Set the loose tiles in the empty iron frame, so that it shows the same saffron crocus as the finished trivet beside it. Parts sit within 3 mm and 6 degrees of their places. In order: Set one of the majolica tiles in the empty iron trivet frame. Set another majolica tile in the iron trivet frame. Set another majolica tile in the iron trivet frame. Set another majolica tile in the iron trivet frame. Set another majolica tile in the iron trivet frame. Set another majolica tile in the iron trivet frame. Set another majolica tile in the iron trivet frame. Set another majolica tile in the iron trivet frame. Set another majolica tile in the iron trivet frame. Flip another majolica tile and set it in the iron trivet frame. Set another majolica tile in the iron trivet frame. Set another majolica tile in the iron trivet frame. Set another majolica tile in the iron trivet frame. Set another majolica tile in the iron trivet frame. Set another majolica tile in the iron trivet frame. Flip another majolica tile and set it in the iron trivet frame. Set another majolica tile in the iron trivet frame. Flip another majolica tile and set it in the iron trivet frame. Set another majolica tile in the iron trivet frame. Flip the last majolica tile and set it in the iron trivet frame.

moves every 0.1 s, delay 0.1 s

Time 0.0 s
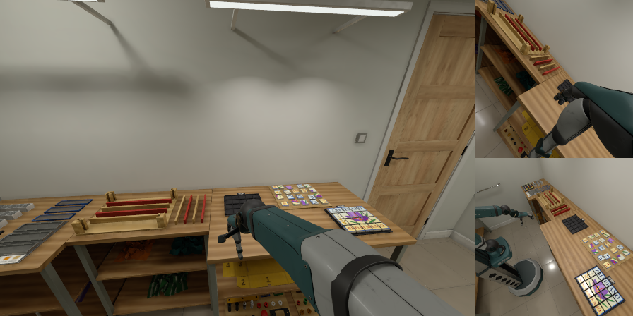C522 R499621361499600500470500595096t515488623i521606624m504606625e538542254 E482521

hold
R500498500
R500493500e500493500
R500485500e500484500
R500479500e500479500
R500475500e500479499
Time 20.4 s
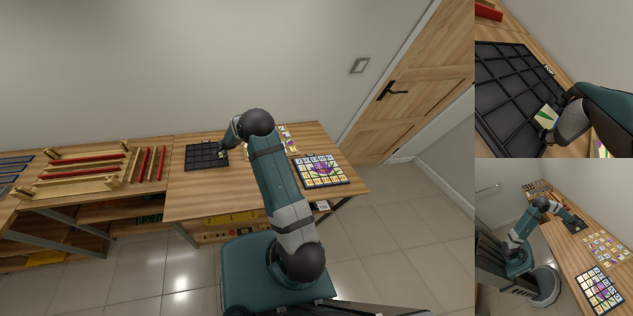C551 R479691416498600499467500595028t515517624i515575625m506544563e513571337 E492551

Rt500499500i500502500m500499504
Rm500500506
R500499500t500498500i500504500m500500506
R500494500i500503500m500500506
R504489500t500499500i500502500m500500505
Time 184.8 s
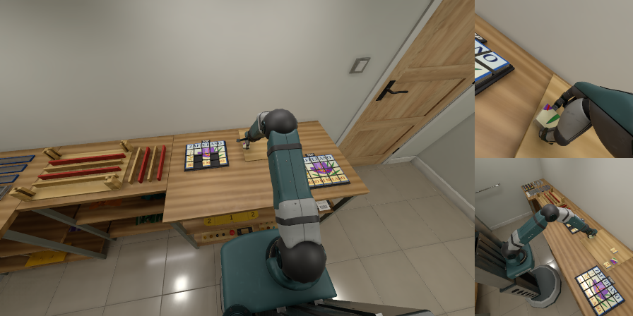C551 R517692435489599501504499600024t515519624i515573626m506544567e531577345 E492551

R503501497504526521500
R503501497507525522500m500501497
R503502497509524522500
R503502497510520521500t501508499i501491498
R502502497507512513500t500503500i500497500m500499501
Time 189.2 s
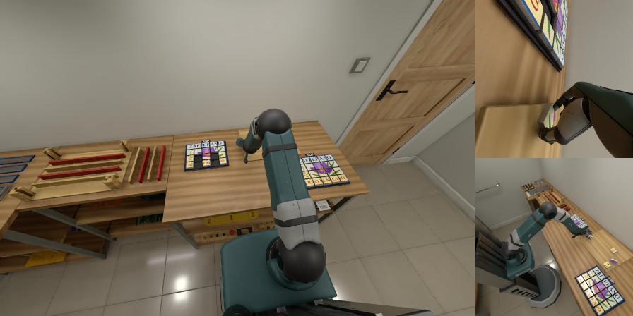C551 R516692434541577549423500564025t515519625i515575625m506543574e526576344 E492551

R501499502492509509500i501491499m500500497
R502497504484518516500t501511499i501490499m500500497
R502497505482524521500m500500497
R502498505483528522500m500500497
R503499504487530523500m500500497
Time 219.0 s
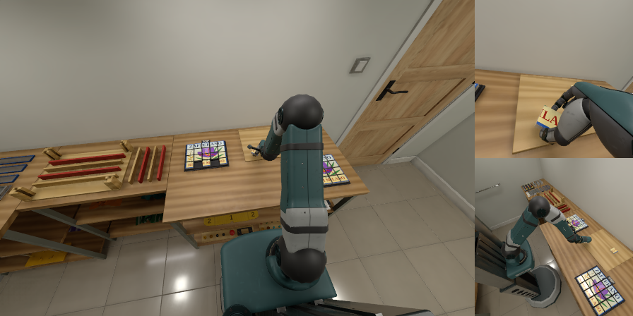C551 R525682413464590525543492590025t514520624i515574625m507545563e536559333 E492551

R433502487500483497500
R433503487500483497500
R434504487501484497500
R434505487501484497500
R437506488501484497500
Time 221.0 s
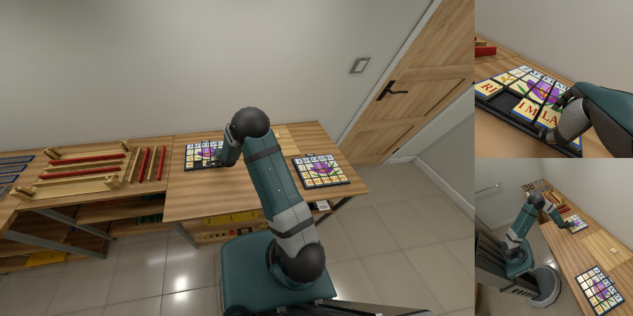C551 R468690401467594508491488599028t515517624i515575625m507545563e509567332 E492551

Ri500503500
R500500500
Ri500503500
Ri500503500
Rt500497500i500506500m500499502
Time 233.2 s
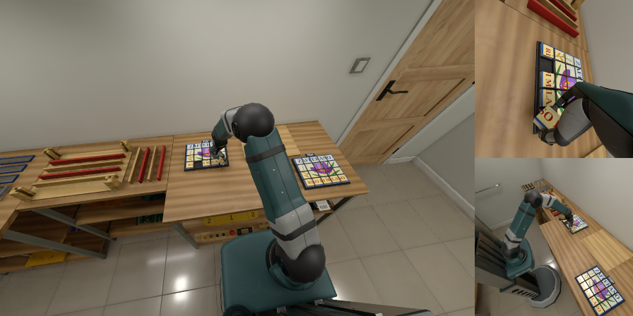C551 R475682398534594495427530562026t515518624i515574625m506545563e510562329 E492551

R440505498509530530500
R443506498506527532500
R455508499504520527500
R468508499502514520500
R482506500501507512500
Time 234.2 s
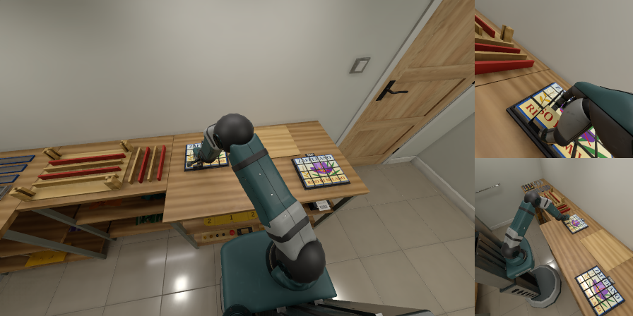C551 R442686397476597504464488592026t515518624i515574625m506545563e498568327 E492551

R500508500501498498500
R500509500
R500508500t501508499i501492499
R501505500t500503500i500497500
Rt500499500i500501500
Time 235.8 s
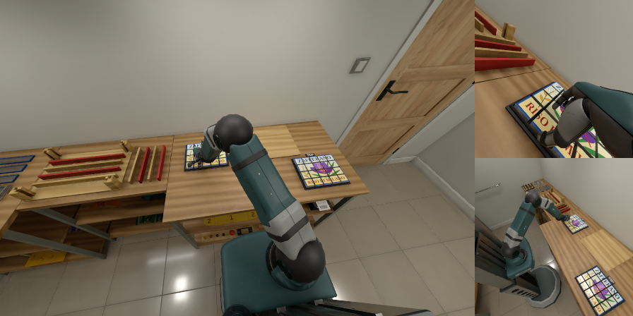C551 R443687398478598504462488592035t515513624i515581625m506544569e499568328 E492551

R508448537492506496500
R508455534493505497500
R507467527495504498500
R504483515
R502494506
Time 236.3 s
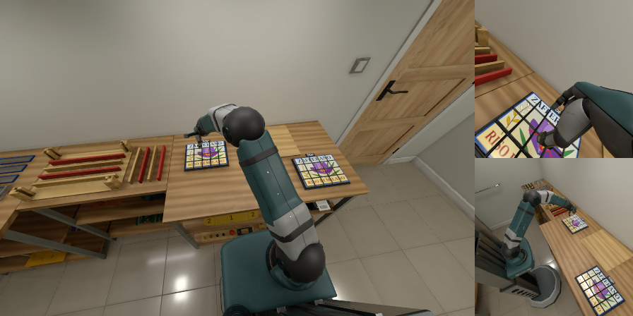C551 R446662415484598494471501596036t515512624i515582625m506544574e505563328 E492551

R501500501500500500500
hold
hold
hold
hold
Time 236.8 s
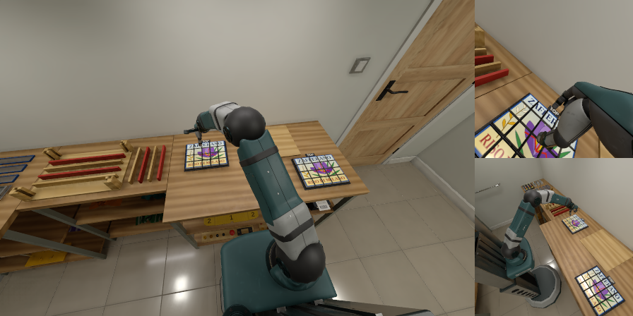C551 R447661417484598493471502596036t515512624i515582625m506544574e505564328 E492551

hold
hold
hold
hold
hold
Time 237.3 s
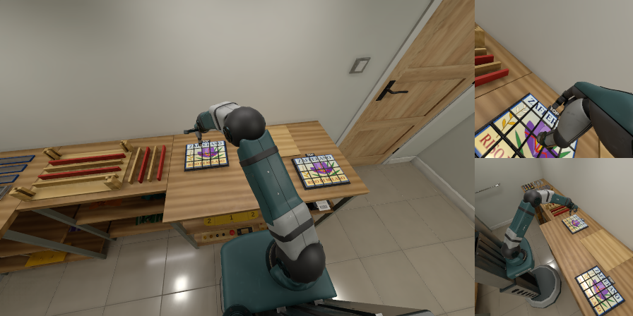C551 R447661417484598493471502596036t515512624i515582625m506544574e505564328 E492551

done
